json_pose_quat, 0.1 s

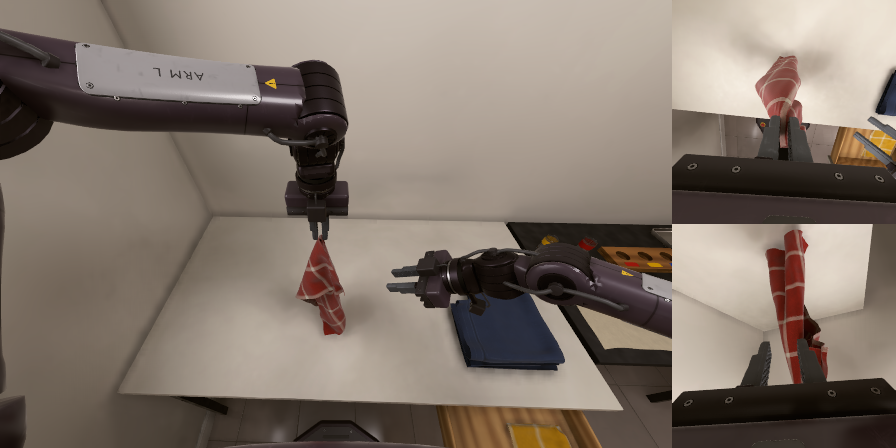R 429 -138 1158, 33 69 -65, -91 42 -2, 30. L 479 32 1264, 0 0 -100, 0 -100 0, 9. Base. Head 0 46. Camera 137 -2 1646, 69 0 -72, 0 -100 0
{"right": {"position": [0.429, -0.138, 1.158], "rotation": [0.357, -0.491, 0.764, 0.219], "gripper": 0.030}, "left": {"position": [0.479, 0.032, 1.264], "rotation": [0.002, -1.000, 0.001, 0.000], "gripper": 0.009}, "base": [0.000, 0.000, 0.000], "head": [0.001, 0.799]}

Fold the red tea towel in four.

{"right": {"position": [0.426, -0.132, 1.156], "rotation": [0.402, -0.439, 0.777, 0.205]}, "left": {"position": [0.490, 0.033, 1.269], "rotation": [0.001, -1.000, 0.001, -0.001], "gripper": 0.007}, "head": [0.001, 0.800]}
